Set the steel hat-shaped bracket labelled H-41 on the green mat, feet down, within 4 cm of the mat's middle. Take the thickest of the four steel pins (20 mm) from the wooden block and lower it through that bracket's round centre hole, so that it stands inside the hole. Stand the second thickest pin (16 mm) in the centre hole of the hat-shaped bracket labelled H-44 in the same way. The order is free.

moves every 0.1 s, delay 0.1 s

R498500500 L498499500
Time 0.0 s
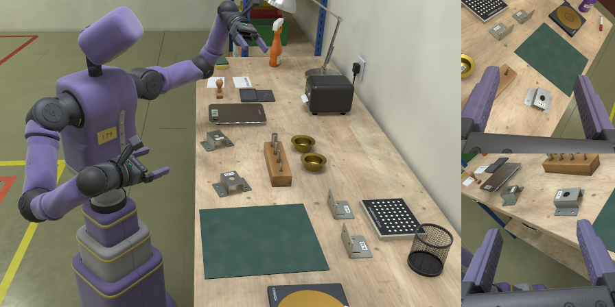C531 R457649485563518575569531435068e385671469 L521607572544539419422472444068e478639620

L498498500
Re501497502 L498494500e501495499
R499500500e499494504 L497489500e502491498
Re498491505 L497485501e501487499
Re498490506 L498483500e500484499
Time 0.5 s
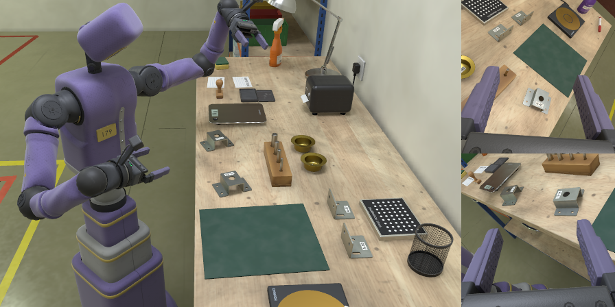C531 R458649485563518575569531435068e384670469 L521604572544539419422472444068e478636620

Re498489506 L498483500e500483499
R498500500e498489506 L498484500e500484499
R498499500e499490505 L498486500e500486499
Re500492503 L498489500e501490499
L499494500
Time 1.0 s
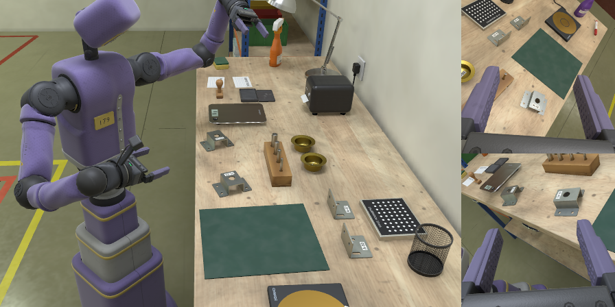C531 R457649485563517575569531435068e382664473 L521595572544539419422472444068e478628620

hold
hold
hold
L495510495502501500500
L493522488504502499500
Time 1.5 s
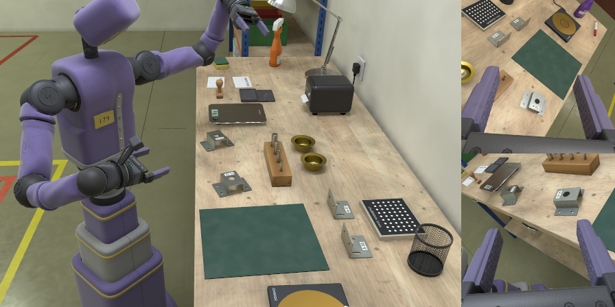C531 R458649485563518575569531435068e382664473 L521595571544539419422472444068e478626619

L492532482505503499500
L490540480506503500500
L489545478507504500500
L488546478508505500500
L488545478508505500500
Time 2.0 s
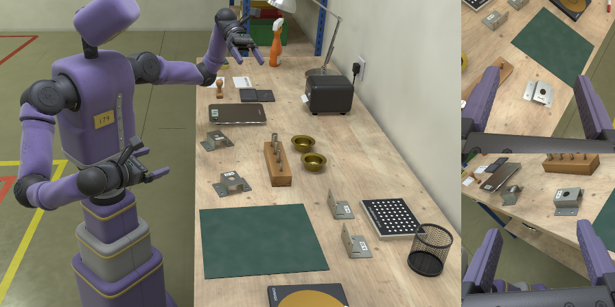C531 R458649485563518575569531435068e382664473 L517616561540547421418479446068e480642614

L489545477507504500500
L489546477507504499500
L489545478507505499500
L489545478507505499500
L489546478508505499500
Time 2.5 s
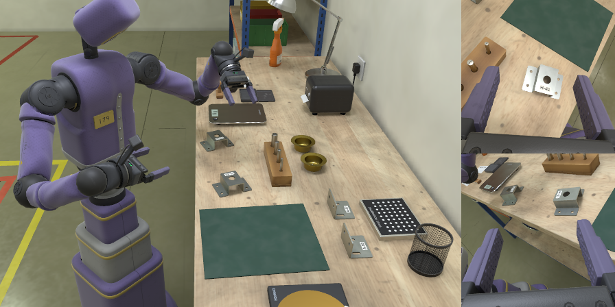C531 R457649485563518575569531435068e382664473 L512642548534557426414488451068e474658609

L489545478508505499500
L490545478507505499500e489514492
L490545479507505499500e490514490
L490543480507505499500
L492537482506504499500
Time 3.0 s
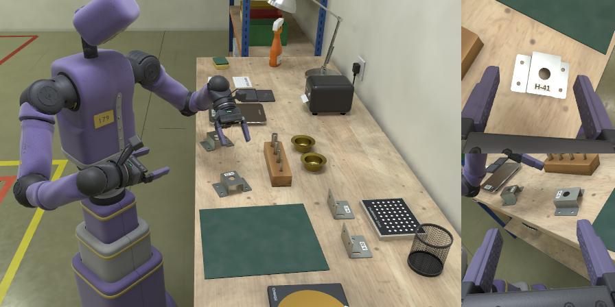C531 R457649485563518575569531435068e382663473 L507668535529567431409496458068e466667606

L493531485505503499500
L495522490504502499500
L496514494502502500500
L498507498501501500500
hold
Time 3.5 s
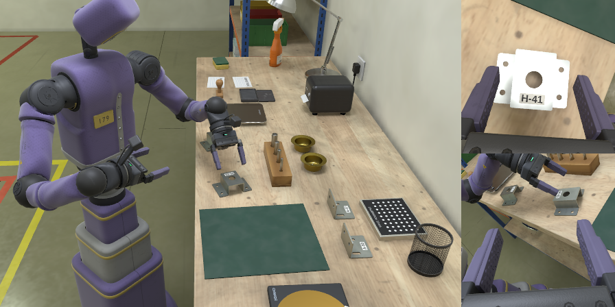C531 R457649485563518575569531435068e382663473 L504682528526571435407500463068e464671603

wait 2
L499499500
L499501500
L500509497
L501518495
L502523496
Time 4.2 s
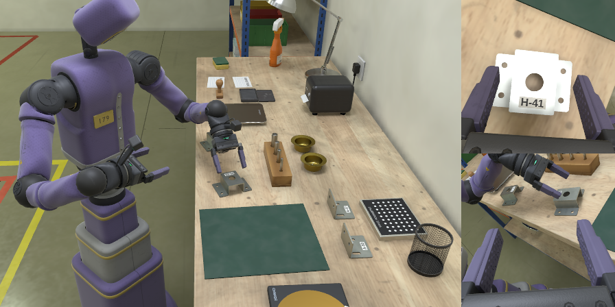C531 R457649485563518575569531435068e382663473 L504685527526571435407500463068e463671602

L501524497
L499520499
L498514501
L499507501
hold
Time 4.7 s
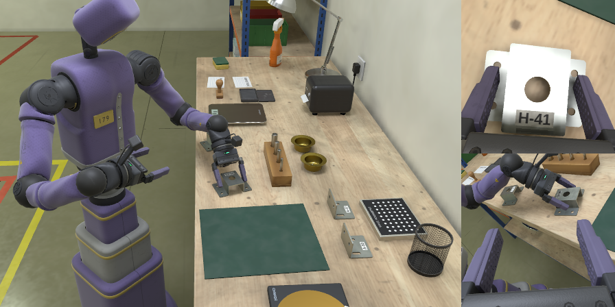C531 R457649485563518575569531435068e382663473 L505696526526571435407500463068e460674601

hold
L499499501500500500474
hold
hold
hold
hold
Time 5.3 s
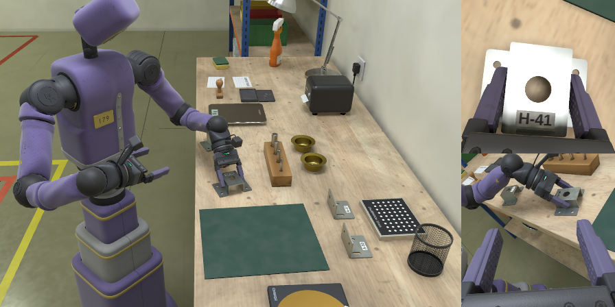C531 R457649485563517575569531435068e382663473 L505696526526571435407500463050e460674601

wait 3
L499499500500500500490
L499497500
L499487501
L499475500
L501465493
L504462483
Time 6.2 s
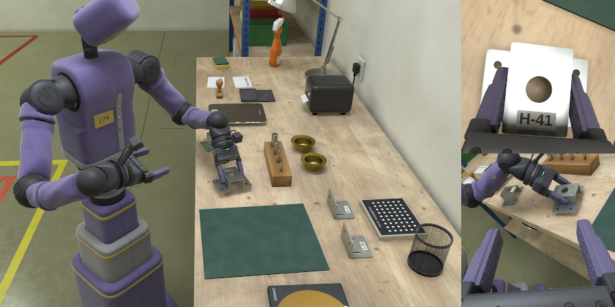C531 R457649485563517575569531435068e382663473 L505691526526572435407500463050e462673601

L509472468499498500500e522498461
L512485457499496500500
L513491452500496499500
L513494452500497499500
L512495453499497499500
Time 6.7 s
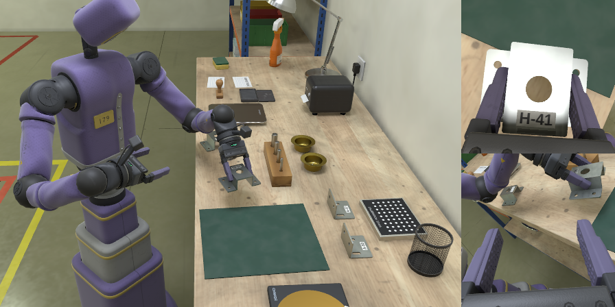C531 R458649485563518575569531435068e382663473 L511679507529572437409500459050e472670581

L512495453499497499500
L512497455499497500500
L510500458499497500500e505476461
L508507467500497499500e505477471
L506514477e502482478
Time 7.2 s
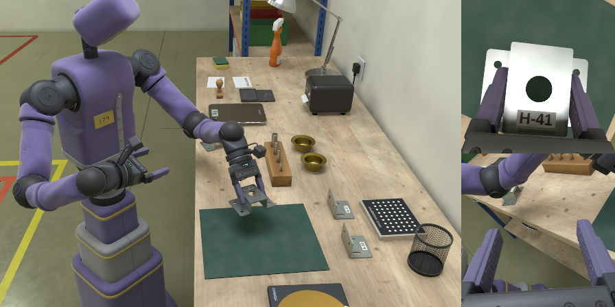C531 R457649485563517575569531435068e381663473 L518678481532572438411500454050e476661557

L504521486499499499500e500488484
L502524493499498500500e498493488
L500521498
L499515501
L498508503
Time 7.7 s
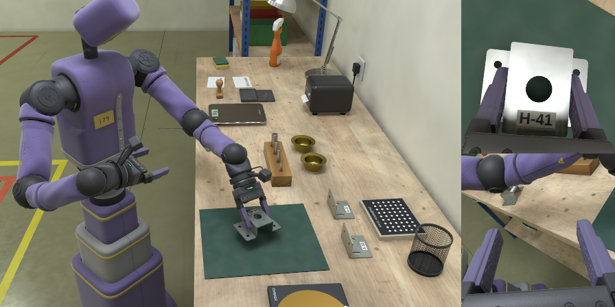C531 R457649485563517575569531435068e381664473 L521689472534571439413500451050e476656550

hold
hold
hold
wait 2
L497498504
L497497504
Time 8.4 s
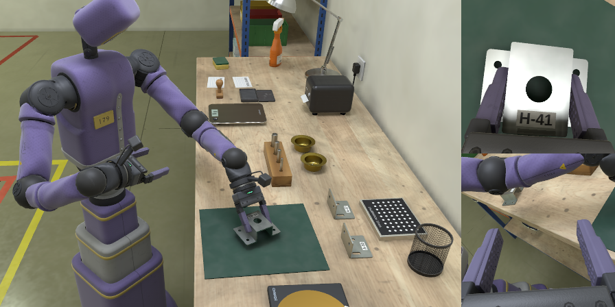C531 R457649485563517575569531435068e381664473 L521692472534572439413500451050e475656550

hold
hold
hold
L498503502
L498507503
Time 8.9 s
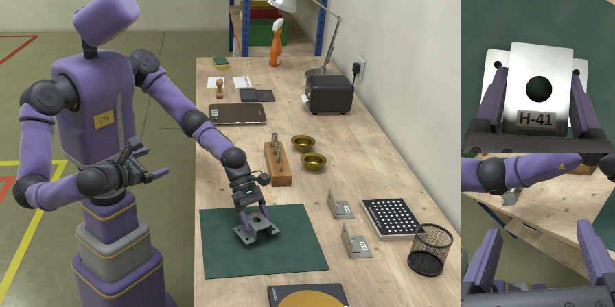C531 R457649485563517575569531435068e381664473 L521692472534571439413500451050e475657550

L498508503
L498506502
L498502502
hold
L498499503
hold
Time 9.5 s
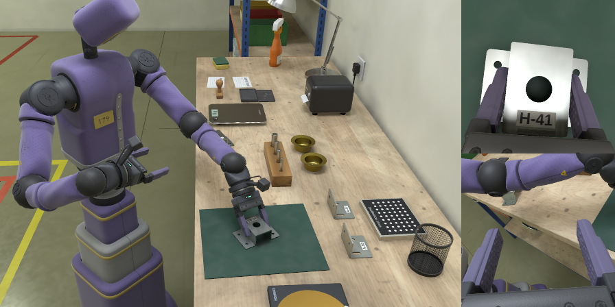C531 R457649485563517575569531435068e381663473 L521695472534571439413500451050e474657550

L498500503500500500518
hold
hold
hold
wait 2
L499487502
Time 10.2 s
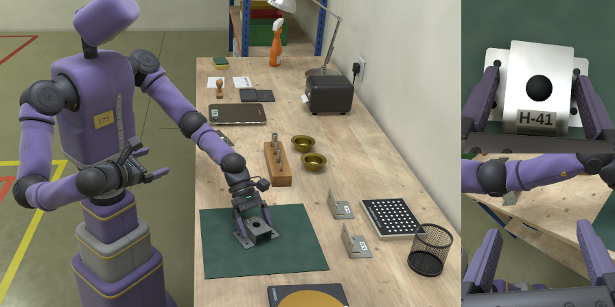C531 R457649485563517575569531435068e381664473 L520696472534572439413500451068e474658550

L499475503
L500468510500498500500
L502467519500495500494
L506476533500491500500
L510486546500487501490
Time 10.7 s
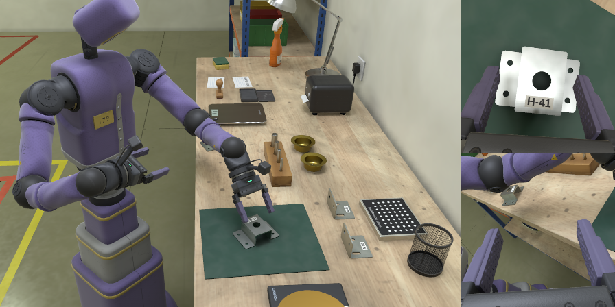C531 R457649485563517575569531435068e381664473 L521683476537571440415500448068e478657555

L511490552500485501500
L511491553501484501496
L511491552501484501500
L511491552501484501495e500503528
L510491552501485501500e499502527
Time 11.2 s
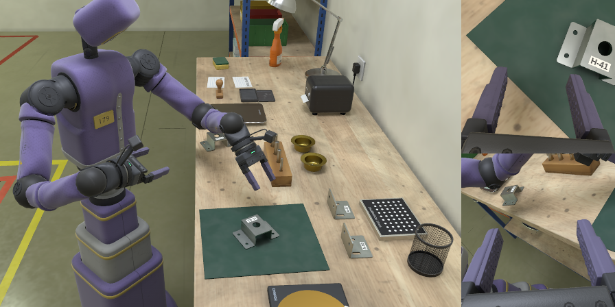C531 R457649485563517575569531435068e382663473 L527677503551572453432500427054e481661574

L510491552501485500496
L511491553501484500500
L511491553501484501496
L510491553501484501500
L509490552501484501495
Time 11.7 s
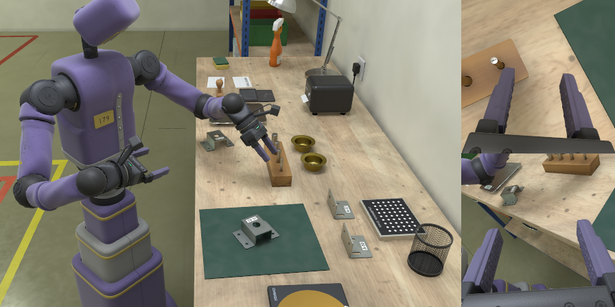C531 R457649485563517575569531435068e382663473 L533672531561573469455500410041e480661591

L508492547500484501500
L507495541500485501500
L506500537501489501500
L505505532501493500500
L503508524500495500500e492503509
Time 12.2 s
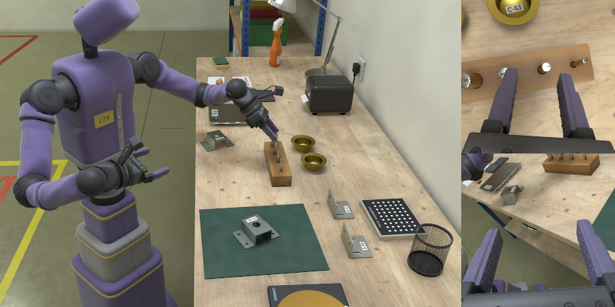C531 R457649485563518575569531435068e382663473 L538669555566574486480499402036e478657604

L501508515500497500500
L500505507
hold
hold
hold
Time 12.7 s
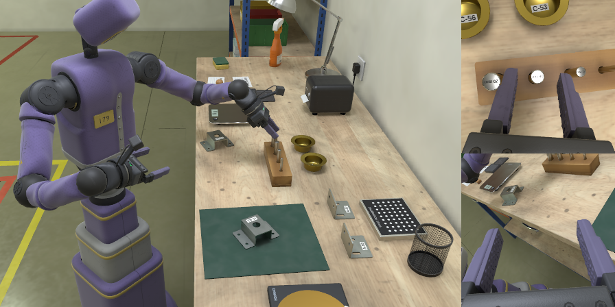C531 R458649485563518575569531435068e382663473 L540672563566574489485500401036e475658608

hold
hold
L498499499
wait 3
L502508499
L506517499
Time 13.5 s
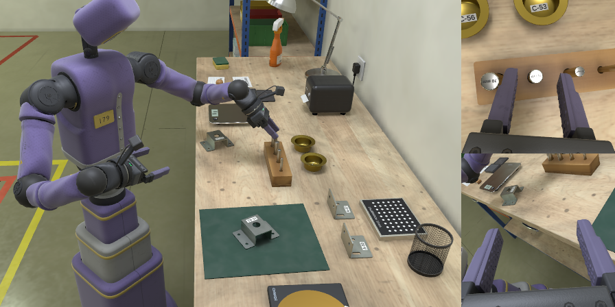C531 R458649485563518575569531435068e382663473 L540672562566574490485500401036e475658608

L505521499
L502521500
L500517500
L499512500
L498505500
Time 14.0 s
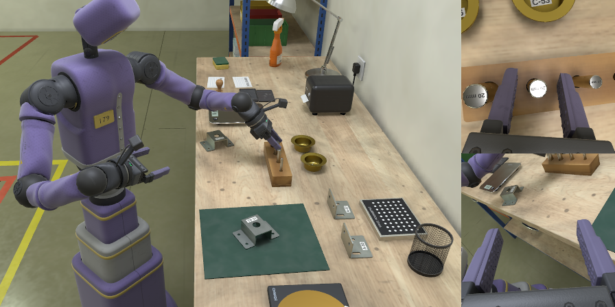C531 R458649485563518575569531435068e382663473 L542683562566574490485500401036e473661606

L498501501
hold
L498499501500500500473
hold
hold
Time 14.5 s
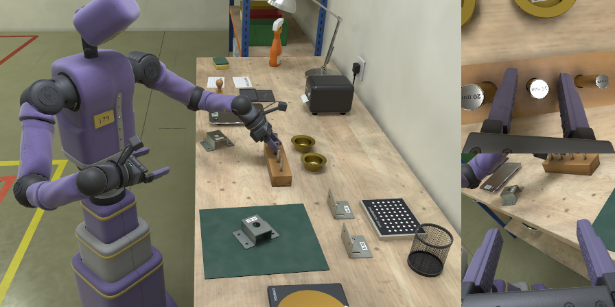C531 R457649485563518575569531435068e382663473 L542685562566574489485500401035e472662606

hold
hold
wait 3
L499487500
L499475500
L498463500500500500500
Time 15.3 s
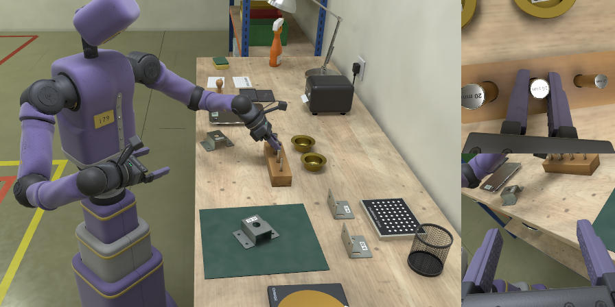C531 R458649485563518575569531435068e382663473 L542683562566574490485500401016e473661606

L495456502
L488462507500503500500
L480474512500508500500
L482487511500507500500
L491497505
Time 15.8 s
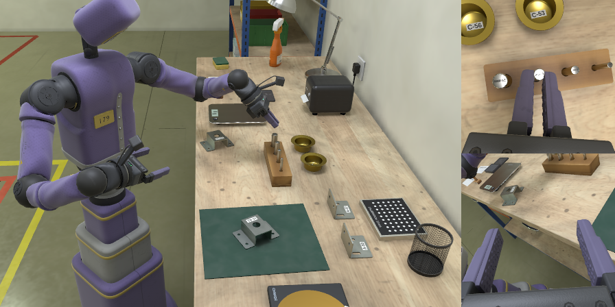C531 R458649485563517575569531435068e382663473 L538664564566574486479500402008e475654611

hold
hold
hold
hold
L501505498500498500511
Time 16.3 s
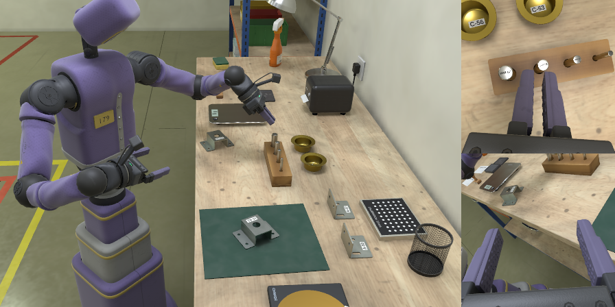C531 R458649485563518575569531435068e382663473 L536663565565574484477500403008e474654612

L504512495500497500523
L505515494500496500500
L505515494500496500515
L503512496500497500500
L501508498500498500500
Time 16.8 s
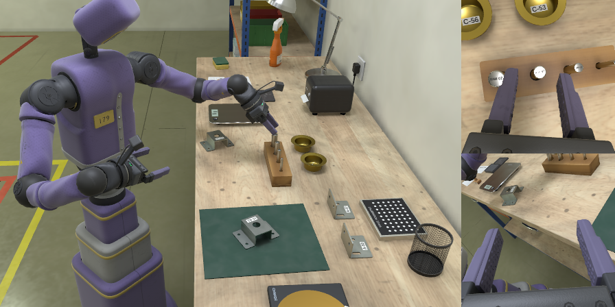C531 R458649485563518575569531435068e382663473 L539670563566575488483500402036e475656609

hold
hold
L498499500
hold
L499501500
L502508499500499500500
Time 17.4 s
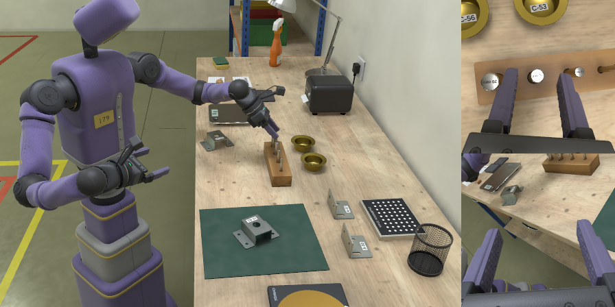C531 R457649485563518575569531435068e382663473 L540672562566575489484500401036e475657608

L505516499
L505520499
L503521499
L500517500
L498512500
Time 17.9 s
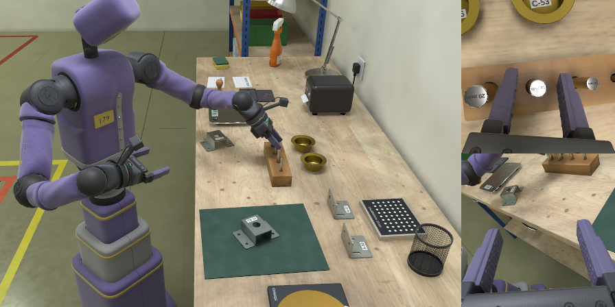C531 R458649485563518575569531435068e382663473 L543682561566575490485500401036e474660606

L498506500
hold
hold
L498499501500500499473
hold
L498499500500500500500
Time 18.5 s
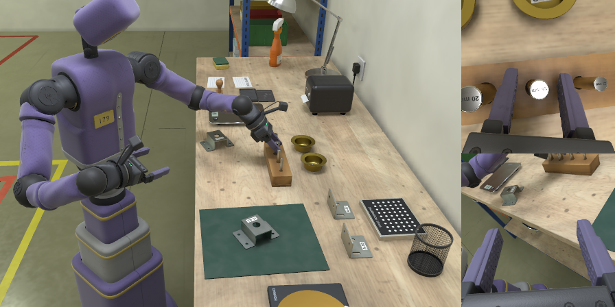C531 R458649485563518575569531435068e382663473 L543685561566574490485500401036e473661606

hold
hold
hold
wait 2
L498487500
L498475500
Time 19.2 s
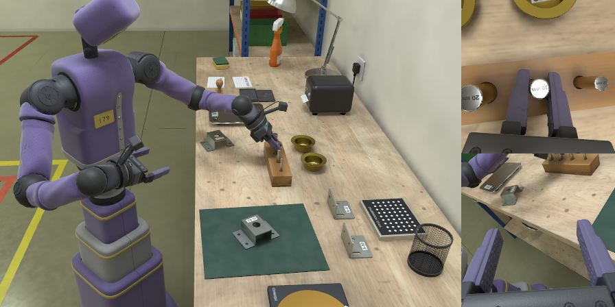C531 R458649485563518575569531435068e382663473 L542684561566575490485500401015e473661606

L498463501
L496455502
L489460507500504500500
L480472512500508500500
L471487517500512500500e481503521
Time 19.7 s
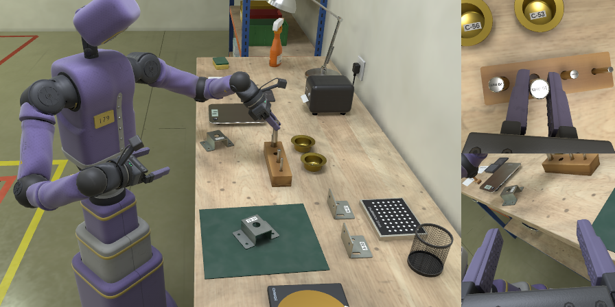C531 R458649485563517575569531435068e382663473 L539665563565575487481500402015e477654608

L464498521500516500500e469515521
L460504524500517500500
L458506525501517500500
L458506526501518500500
L458506526500518500500
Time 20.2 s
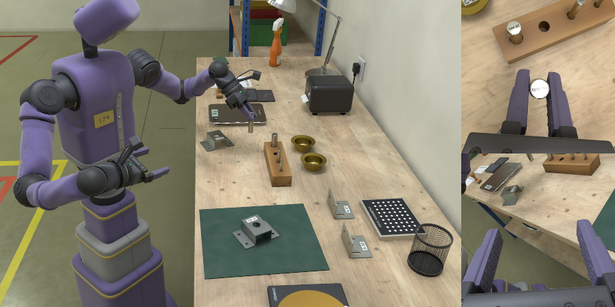C531 R457649485563517575569531435068e382663473 L519665576559574468453500412015e459661619

L457506526500518500500
L458506525501517500500
L464505521501516500500
L470505517500515501500
L477509513500512501500
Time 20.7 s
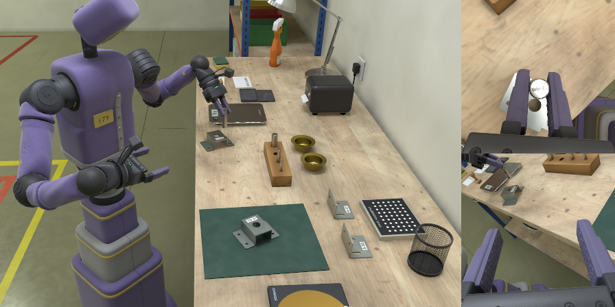C531 R457649485563517575569531435068e382663473 L498668589546574451427500431015e434666622

L484514509500508500500
L490515505500506500500
L495512502500505500500
L498507501
hold
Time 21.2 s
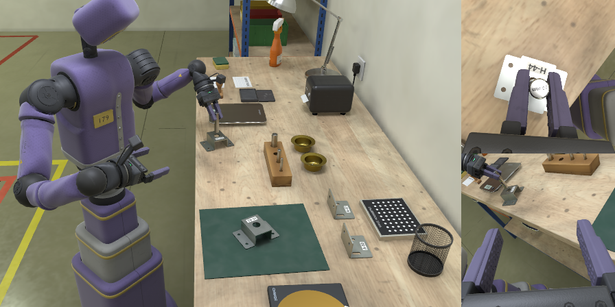C531 R457649485563518575569531435068e382663473 L493675592539574445419500442015e425667620

hold
hold
L499501501
L499504501
L499506500
L499507500501500500500
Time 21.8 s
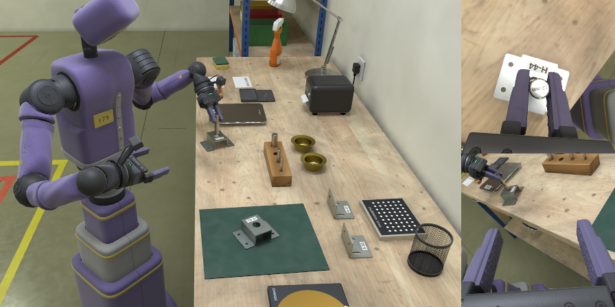C531 R457649485563518575569531435068e382663473 L493677592539574445419500442015e425668620

L499508500
L498509500
L498510501
L498511501
L499510500
